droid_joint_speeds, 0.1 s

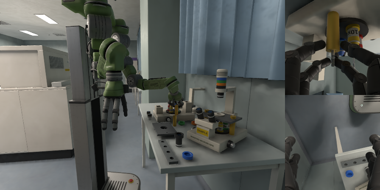R joints 59 -53 87 75 125 141 -24, 232 -447 1006, 0 0 -100, 0 100 0, 126, tips 18 -74 147, 18 74 147, -18 74 147, -18 -74 147. L joints -31 12 13 71 86 133 137, 514 139 931, 20 69 -70, -96 28 1, 25, tips 19 21 145, 18 -20 146, -18 -10 146, -18 7 146. Torso joints 825. Base. Camera 410 -980 1195, -14 98 -17, 99 14 -2

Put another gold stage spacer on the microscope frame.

[0.00, 0.00, 0.00, 0.00, 0.00, 0.00, 0.00, 0.00, 0.000, 0.000, 0.000, 0.000, 0.000, 0.000, 0.000, 0.000, 0.000, 0.000, 0.000, 0.000, 0.02, -0.10, 0.30, 0.15, -0.23, 0.42, -0.56, 0.61, 0.000, 0.018, 0.002, 0.000, -0.018, 0.003, 0.000, -0.031, 0.002, 0.000, 0.054, 0.002, 0.000, 0.000, 0.000, 0.00]
